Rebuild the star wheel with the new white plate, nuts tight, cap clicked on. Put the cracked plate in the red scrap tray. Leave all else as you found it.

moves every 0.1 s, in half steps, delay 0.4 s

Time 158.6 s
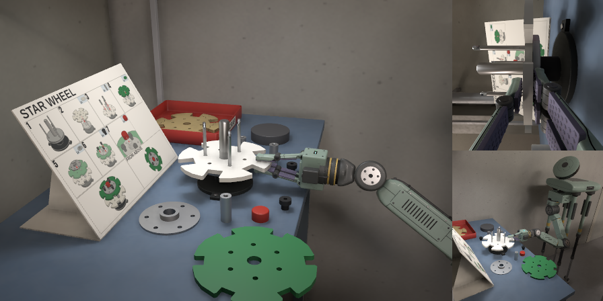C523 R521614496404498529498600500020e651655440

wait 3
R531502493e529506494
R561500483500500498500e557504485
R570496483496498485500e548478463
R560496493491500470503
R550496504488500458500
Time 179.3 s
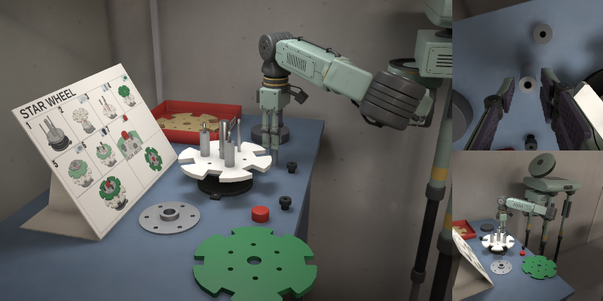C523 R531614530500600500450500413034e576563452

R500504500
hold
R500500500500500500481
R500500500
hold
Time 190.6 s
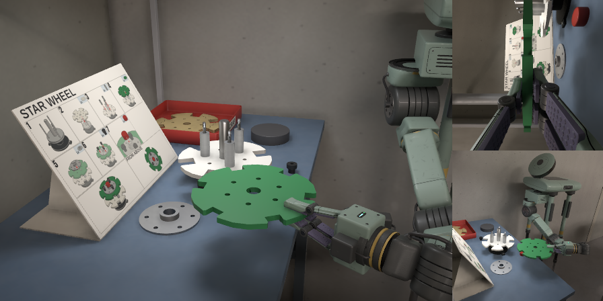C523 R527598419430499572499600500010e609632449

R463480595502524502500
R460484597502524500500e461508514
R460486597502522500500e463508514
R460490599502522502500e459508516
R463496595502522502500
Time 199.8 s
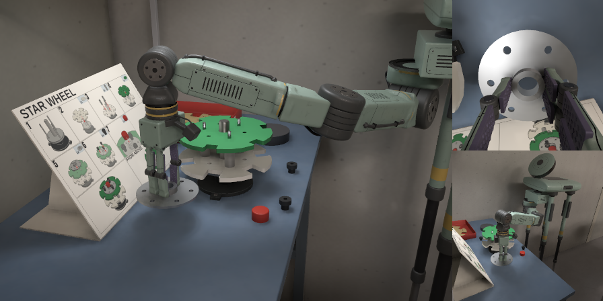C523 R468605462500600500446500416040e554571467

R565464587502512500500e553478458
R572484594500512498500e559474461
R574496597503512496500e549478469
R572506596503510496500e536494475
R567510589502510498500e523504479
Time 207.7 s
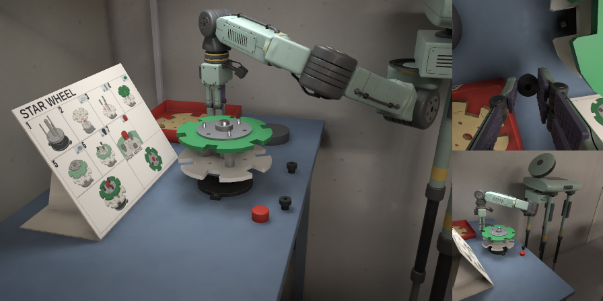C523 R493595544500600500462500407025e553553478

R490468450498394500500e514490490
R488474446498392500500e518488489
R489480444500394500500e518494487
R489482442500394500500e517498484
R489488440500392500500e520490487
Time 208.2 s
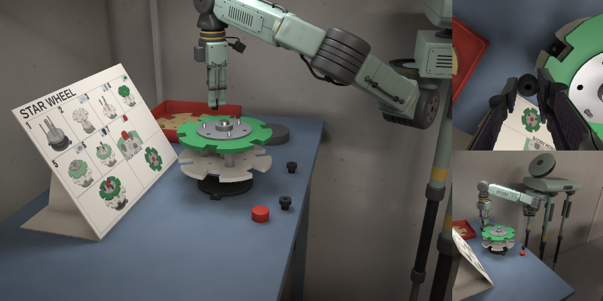C523 R491583534500600500544500410025e557547477

R488490437498390500500e518494487
R487494439498394502500e512504486
R487504441500396502500e514498486
R493516456500412500500e516494490
R496522473500432500500e511496492
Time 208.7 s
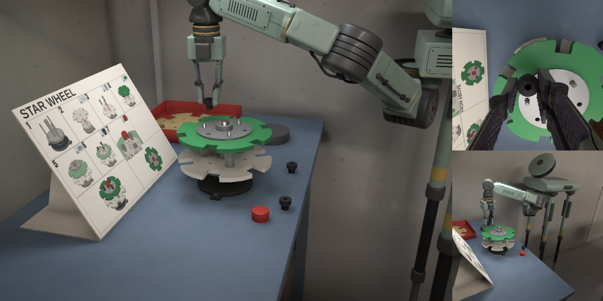C523 R488578516500600500600500500025e562545473

R498518488498462500500
R498506498500488500500
hold
hold
hold
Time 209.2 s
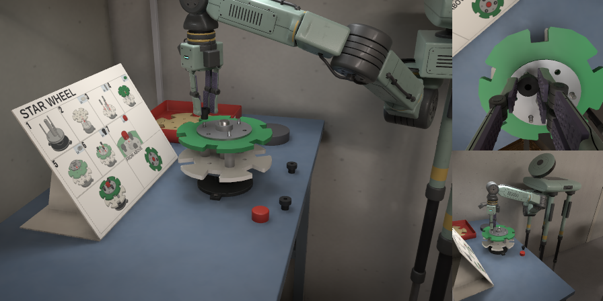C523 R486582506500600500576500565025e565545470

R500504500
R500510498
R500512498
R500510500
R500510500
R500510500
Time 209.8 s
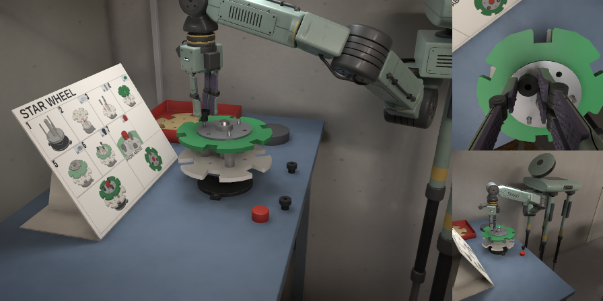C523 R486583506500600500575500566025e565545470

R500506500
hold
hold
R500504500500550500500
R500504500500598500500e491522493
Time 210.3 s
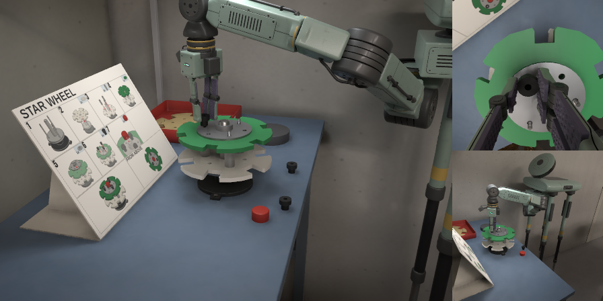C523 R486585506500600500575500566025e565546469

R500504500500618500500
R500504500500620500500e489526494
R500504500500620500500
R500504500500622500500e489526494
R500504500500618500500
R500504500500620500500e490522496
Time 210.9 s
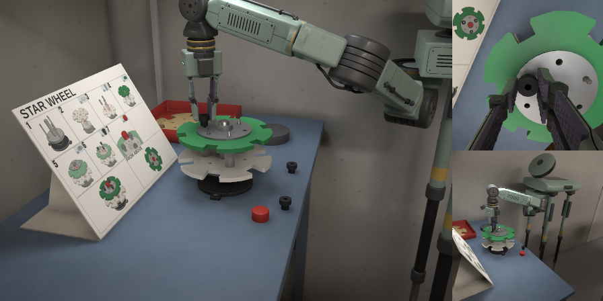C523 R486585506500600500599500514025e563550468

R500504500500620500500e494516497
R500504500500620500500e502500498
R500504500500618500500e502500498
R500504498500620500500e498506498
R500504498500620500500e502498498
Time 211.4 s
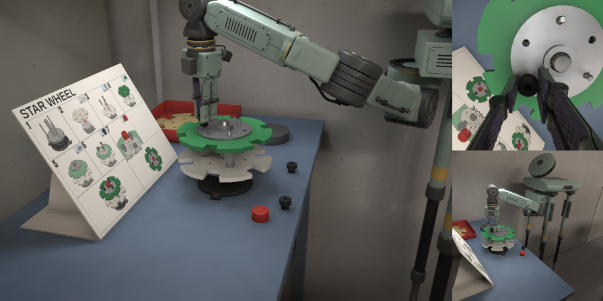C523 R486585506500600500546500411025e560557467

R500504500500618500500e500500500
R500504500500622500500e496508499
R500504500500618500500e502498498
R498504500500618500500e500498500
R498504500500622500500e498504500
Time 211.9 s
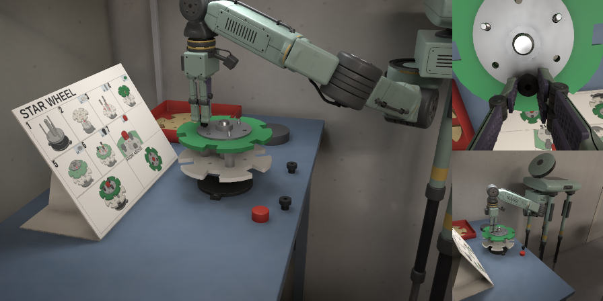C523 R486585506500600500441500419025e561557467

R498504500500622500500e500498500
R498504500500620500500e498502500
R498504500500618500500e496508499
R498504500500618500500e502498500
R500504500500618500500e500500500
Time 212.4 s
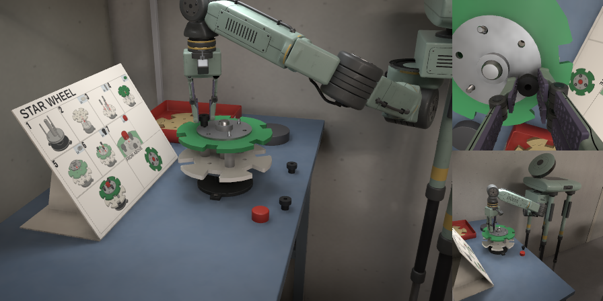C523 R486585506500600500400500506025e560557466

R500504500500618500500
R500504502500620500500e490520498
R500504502500602500510
R500504502500522500508
R500502500500432500500e504488501
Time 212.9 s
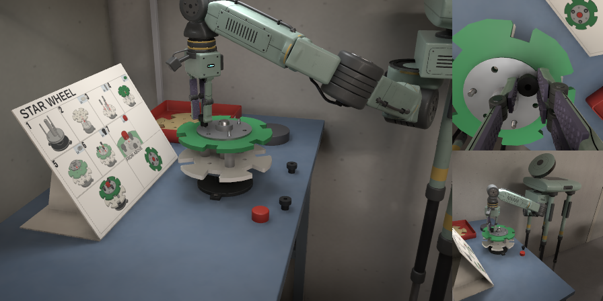C523 R486585506500600500473500596025e560559466

R500498500500390500500
R500498500500382500500e512476502
R500502500500382500500
R500498500500380500500e512476502
R500498500500380500500e514472504
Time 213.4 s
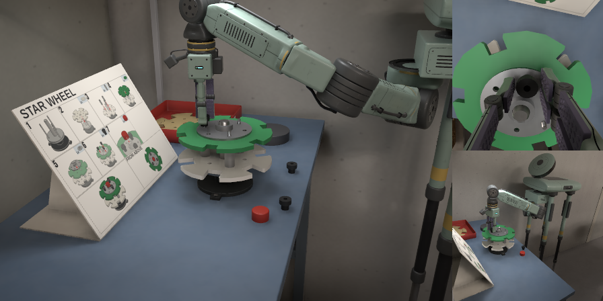C523 R486586506500600500488500599033e560558466

R500498500500380500500
R500500500500382500500e511474506
R500500500500382500500
R500498500500382500500
R500500500500380500500
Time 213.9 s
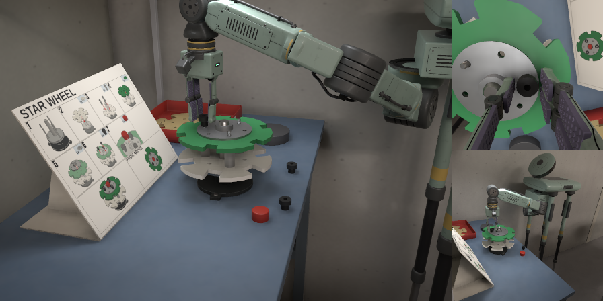C523 R486586506500600500410500543033e562553467

R500500500500382500500e504492503
R500498500500380502500e498504498
R500498500500378500500
R500500500500382500500e498502500
R500500500500384500500
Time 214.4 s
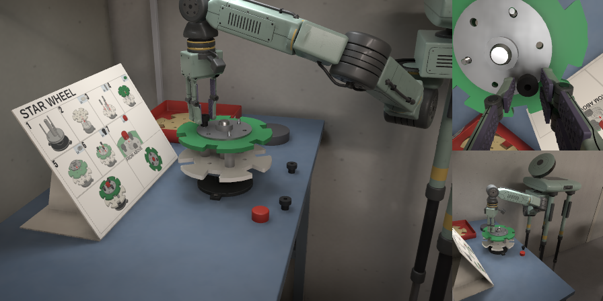C523 R486585506500600500429500430033e565547469

R500500500500380500500e498506500
R500500498500380500500
R500500500500380500500e500500500
R500500500500380500500
R500500500500382500486e502496500
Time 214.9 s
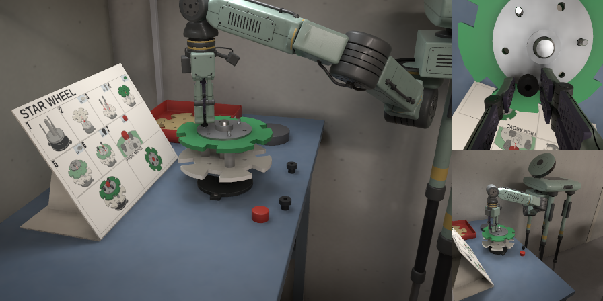C523 R486585506500600500533500406033e564548468

R500500500500382500500e498504498
R500500500500396500500
R500502500500480500500
R500502500500570500500
R500502500500610500500e489524494
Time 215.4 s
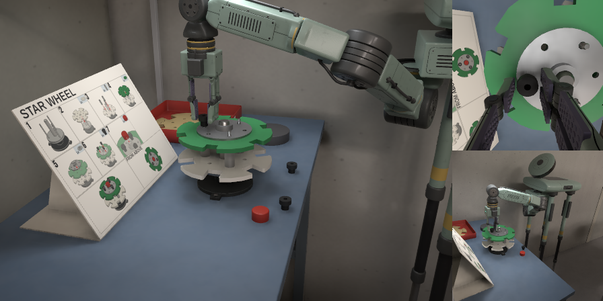C523 R486585506500600500599500488031e565547468

R500502500500622500500
R500502500500624500500e494514497
R500502500500620500500
R500502500500620500500e492518497
R500500500500620500500
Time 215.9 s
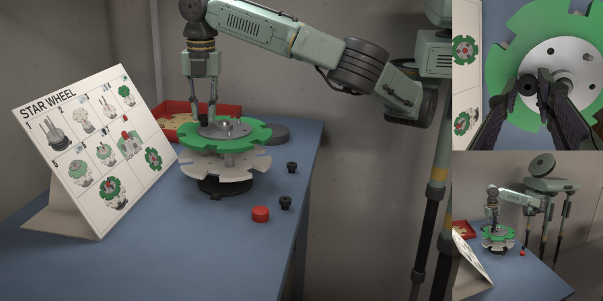C523 R486585506500600500597500475025e563550468

R500500500500618500500e490522496
R500500500500618500500e494512499
R500500500500620500500e498506500
R500502500500620500500e504492501
R500502500500620500500e502492500
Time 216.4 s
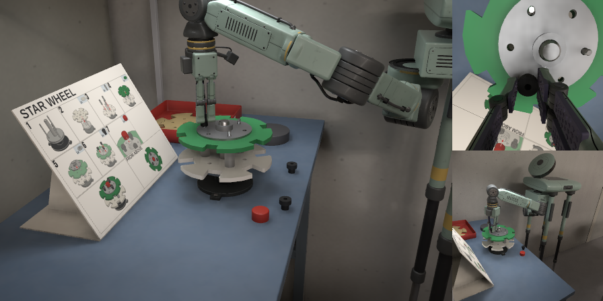C523 R486585506500600500517500401025e561556467

R500502500500618500500
R500502500500620500500e498502500
R500502500500620500500e504492501
R500502500500620500500
R500502500500618500500e500498500
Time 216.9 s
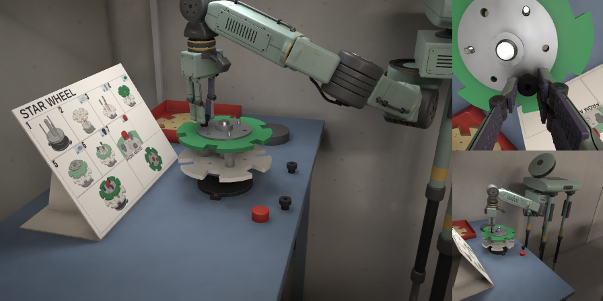C523 R486585506500600500413500451025e560558466

R500502500500618500500e504490501
R500502500500620500500e498504500
R500502500500620500500e500498500
R500502500500622500500e500498500
R500502500500620500500
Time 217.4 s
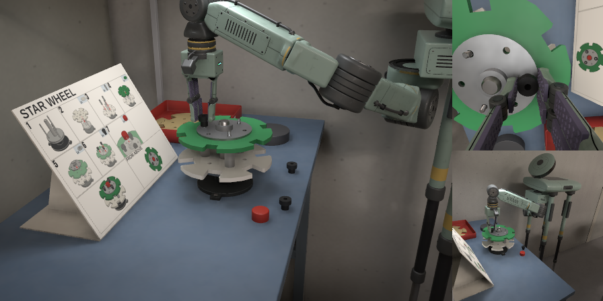C523 R486585506500600500418500557025e561557466

R500502500500612500500e488518500
R500500500500572500500
hold
hold
hold
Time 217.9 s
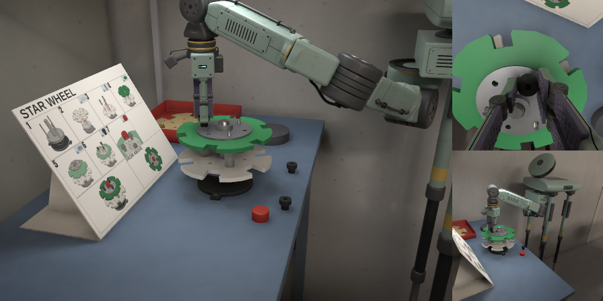C523 R486585506500600501515500599025e560559466

R500500500500452500510e504490501
R500500500500402500508
R500500500500382500500e508478503
R500502500500382500500
R500500500500382500500e512474504
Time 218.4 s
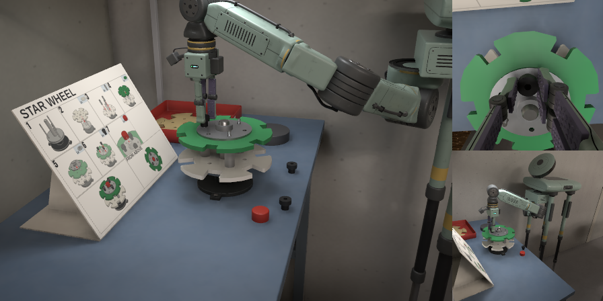C523 R486585506500600501531500595025e560559466

R500500500500382500500
R500498500500380500500e513470506
R500500500500382500500
R500500500500382500500e513472508
R500500500500384500500e508484503
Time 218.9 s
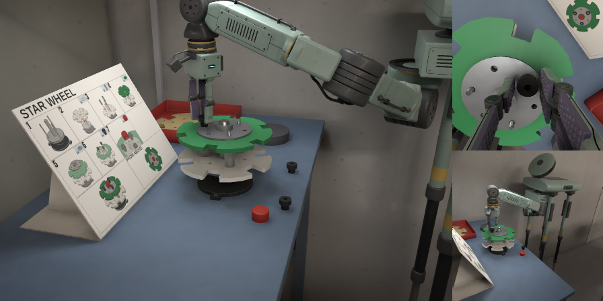C523 R486586506500600500431500572033e562553467

R500498500500382500500
R500500500500380502500e502498500
R500500500500382500500e500506498
R500500500500384500500
R498500500500384500500e498502500
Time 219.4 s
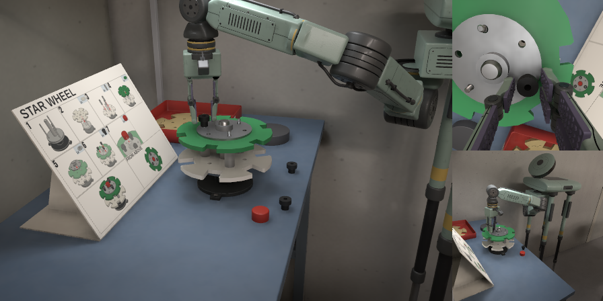C523 R486585506500600500405500470033e565547468

R500500500500384500500
R500500500500384500500e500502500
R500500500500382500500
R500500500500382500500e498506498
R500500500500384500500
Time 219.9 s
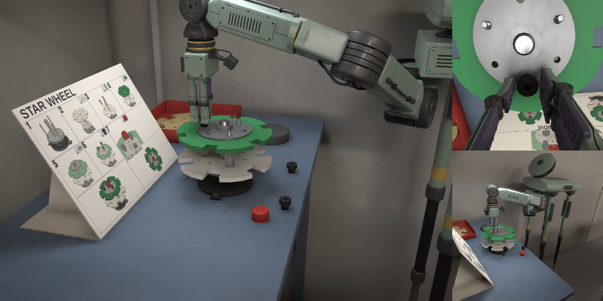C523 R486585506500600500484500401033e565547468

R500502500500382500500e502500498
R500500500500384502500e500502498
R500500500500380500500
R500500500500380500486e500500500
R500498500500382500500
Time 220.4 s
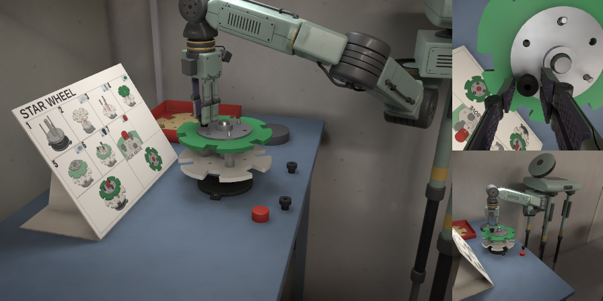C523 R486586506501600500581500441033e565547468

R500500500500398500500
R500500500500480500500
R502500500500568500500e493516495
R502500500500610500500
R500500500500620500500e489526494
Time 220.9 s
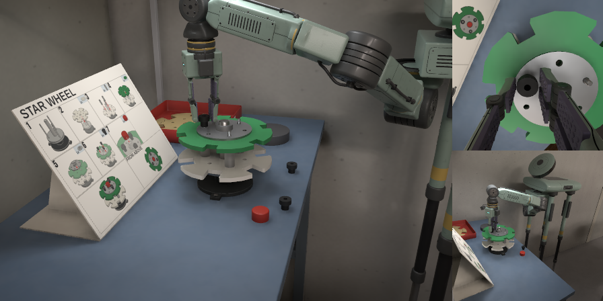C523 R486586506500600500593500537027e565547468

R500500500500620500500
R500500500500618500500e491524494
R500500498500618500500
R500500498500620500500e490522496
R500500498500618500500
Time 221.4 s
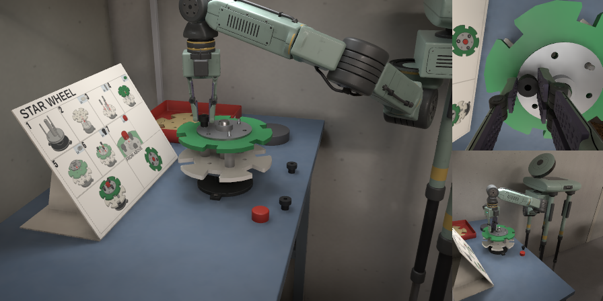C523 R486586506500600500597500478025e562552467

R500500500500618500500e498504500
R500500500500616500500e500492502
R498500500500620500500e498502500
R498500500500618500500e502496500
R498500500500616500500e504494501
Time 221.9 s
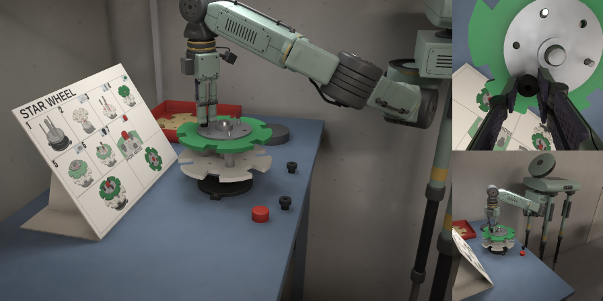C523 R486586506500600500533500406025e560558466

R498500500500618500500
R498500500500620500500e500502500
R498500500500618500500e504492501
R498500500500618500500e500502500
R500500500500618500500e500498500
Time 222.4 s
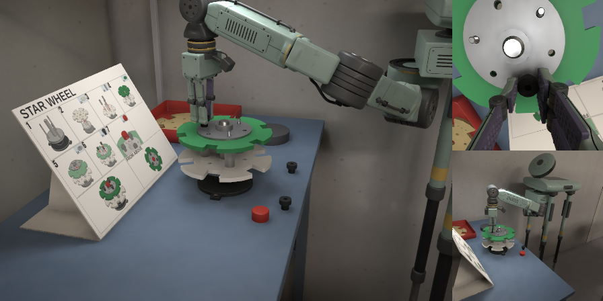C523 R486586506500600500424500435025e560558466

R500500502500618500500e502494500
R500500502500618500500e498504500
R500500502500616500500e498502502
R500500500500620500500e502496500
R500500500500618500500e494504501
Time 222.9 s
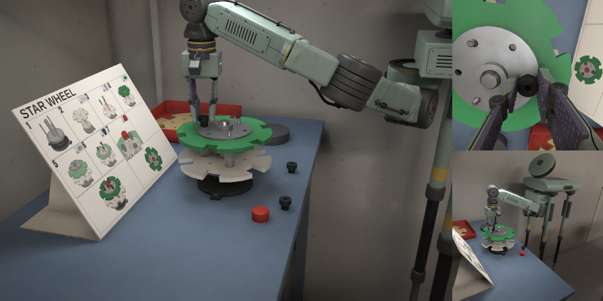C523 R486586506500600500408500540025e561557466

R500500500500618500500e490514500
R500500502500602500510
R500500500500520500508e496502501
R500500500500432500500
R502500500500390500500e510478502
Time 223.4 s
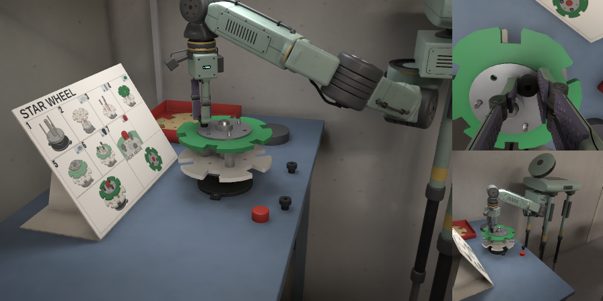C523 R486586506499600500483500599025e560558466

R502502500500382500500
R500500500500380500500e512474504
R500500500500382500500
R500498500500380500500e511472506
R500500500500380500500
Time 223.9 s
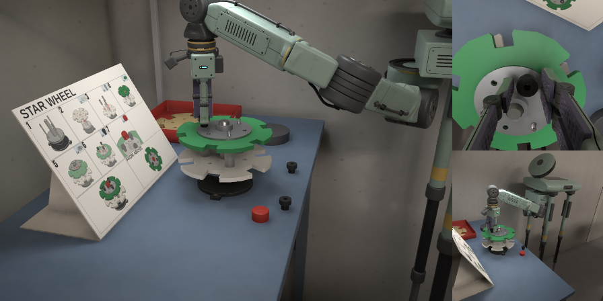C523 R486586506500600500468500595033e561557466

R500500500500382500500e513472506
R500500500500384500500
R500498500500382502500e504492501
R500500500500382502500
R500500500502382500500e500500500
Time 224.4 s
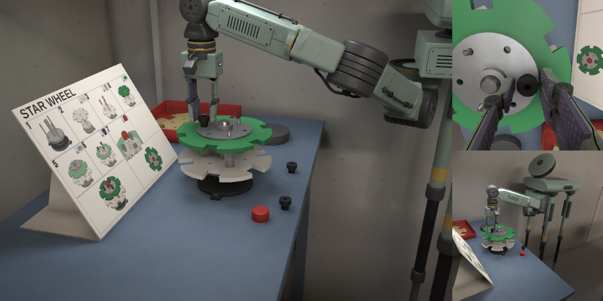C523 R486586506500600500401500513033e564550468

R500500500502382500500
R500500500500382500500e500500502
R500500498500380500500e498502500
R498500500500382500500
R498500500500382500500e498502500
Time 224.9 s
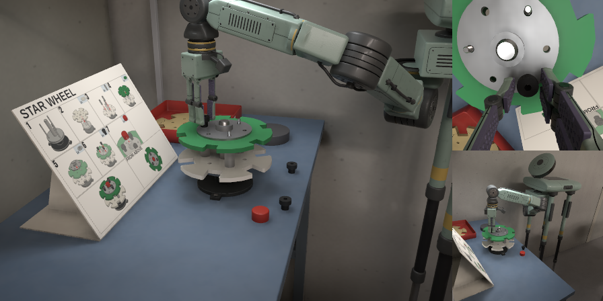C523 R486586506500600500444500417033e565548468

R500500500500382500500
R500500500500382500500e500502498
R500498500500382500500
R500500500500382500500e498506498
R500500500500382500500
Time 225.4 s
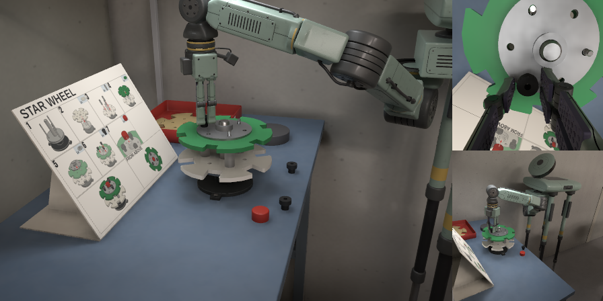C523 R486586506500600500550500413033e565548468

R500502500500382500486e504496501
R500500500500380502500
R500500500500388500500
R500500500500430500500
hold
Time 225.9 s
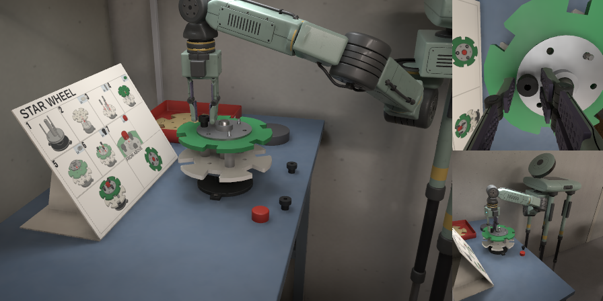C523 R486586506500600500600500505033e565547468

R502500500500496500500
hold
hold
hold
R502500500500550500500e497510495
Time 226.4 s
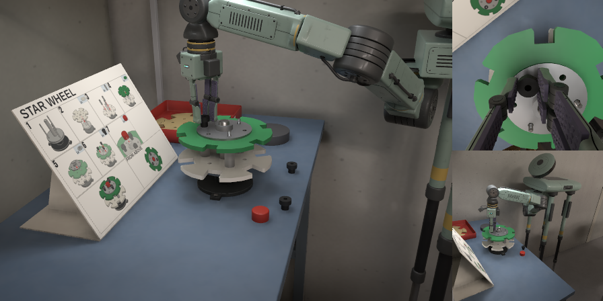C523 R486586506500600500576500565025e566545469

R502500500500600500500
R502500500500620500500e487528492
R502500500500620500500
R500500500500618500500e486524496
R500500498500618500500
